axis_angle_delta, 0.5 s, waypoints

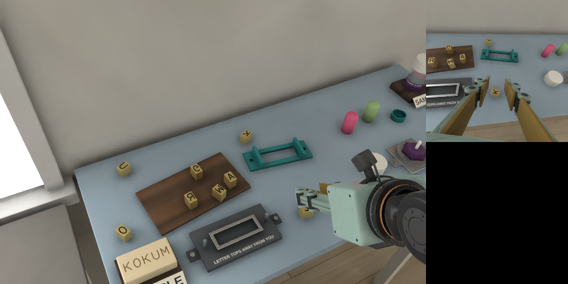R 643 270 87, 66 -13 -74, -21 -98 -1, 42. Camera 336 671 717, 60 -32 -73, -45 -89 3

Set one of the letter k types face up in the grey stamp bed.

position: 0.0 0.0 -0.5; rotation: -0.26 -0.55 -0.79 8.0
